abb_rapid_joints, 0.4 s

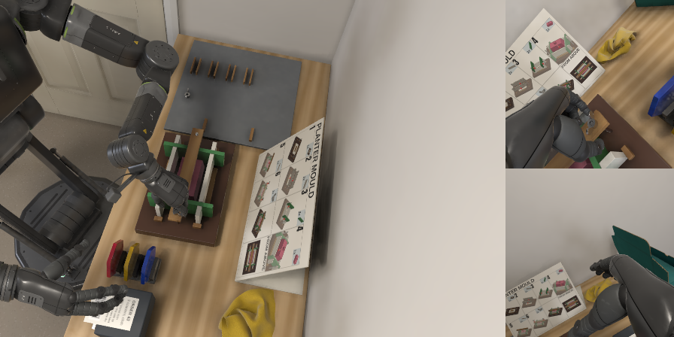R joints 47 56 -28 114 -118 52 -97, 534 -197 384, 30 82 -48, 94 -33 3, 96, tips 15 -12 123, 21 106 124, 4 106 125, -13 107 122, -28 104 102. L joints 62 23 -74 100 30 -88 74, 506 45 134, 0 0 -100, -100 -7 0, 29, tips 15 -17 124, 14 -77 125, 7 -44 74, -10 -41 66, -21 -39 59. Torso joints 376. Base. Camera 807 -282 1151, -15 47 -87, 88 46 10
T_ROB_R: MoveAbsJ [46.5,56.2,-28.5,113.8,-117.6,51.8,-96.7], vmax, fine, tool0;
T_ROB_R: g_MoveTo 96.0;
T_ROB_R: Set_thumb [15.0,-11.9,123.1];
T_ROB_R: Set_index [21.1,105.6,124.2];
T_ROB_R: Set_middle [4.0,106.2,125.3];
T_ROB_R: Set_ring [-12.5,106.7,121.6];
T_ROB_R: Set_little [-28.1,104.4,102.2];
T_ROB_L: MoveAbsJ [62.1,22.8,-74.1,99.5,29.6,-87.8,73.5], vmax, fine, tool0;
T_ROB_L: g_MoveTo 28.7;
T_ROB_L: Set_thumb [15.4,-17.0,124.3];
T_ROB_L: Set_index [13.9,-77.5,125.3];
T_ROB_L: Set_middle [6.6,-43.9,74.4];
T_ROB_L: Set_ring [-10.0,-40.7,65.9];
T_ROB_L: Set_little [-21.1,-39.1,59.4];
Set_torso [376.3];
Set_base [0.0,0.0,0.0];

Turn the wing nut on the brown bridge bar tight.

T_ROB_R: MoveAbsJ [46.5,56.3,-28.4,113.8,-117.5,51.7,-96.6], vmax, fine, tool0;
T_ROB_L: MoveAbsJ [62.2,22.3,-74.0,99.4,29.5,-88.0,73.6], vmax, fine, tool0;
T_ROB_L: g_MoveTo 31.1;
T_ROB_L: Set_thumb [14.3,-14.9,124.3];
T_ROB_L: Set_index [15.1,-80.1,125.4];
T_ROB_L: Set_middle [6.6,-43.9,74.5];
T_ROB_L: Set_ring [-10.0,-40.7,66.1];
T_ROB_L: Set_little [-21.2,-39.0,59.1];
Set_base [0.0,-0.2,0.0];
